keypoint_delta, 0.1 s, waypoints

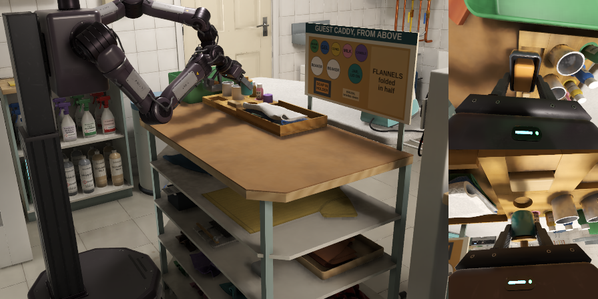R 71 418 1905, 60 70 39, -54 0 84, 49. L -66 424 2014, 7 99 -12, 88 0 48, 56. Base. Camera 528, -1 34 94, 100 4 0

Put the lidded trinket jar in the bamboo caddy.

R515526514497501503502501496 L518526505496500499505500502 B500500500
